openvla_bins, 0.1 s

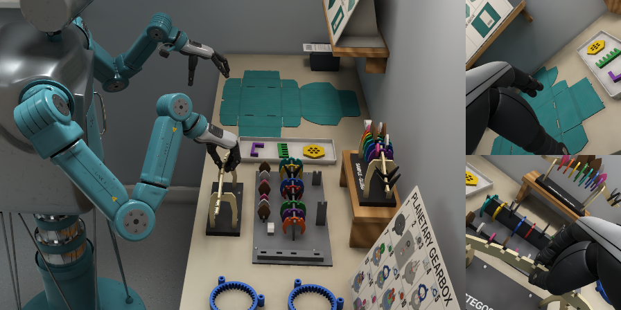R -21 25 1546, 7 76 65, 100 -1 -9, 0, tips 15 38 124, 21 53 125, 3 53 125. L -77 -243 1905, 21 81 55, -97 23 2, 96, tips 15 12 123, 21 -106 124, 4 -106 125. Base. Camera 1013, 0 -84 -54

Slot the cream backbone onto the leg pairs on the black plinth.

128 129 129 128 126 128 0 128 128 128 128 128 128 128 128 128 128 128 128 128 128 128 255 128 128 128 128 128 128 128 128 128 128 128 128
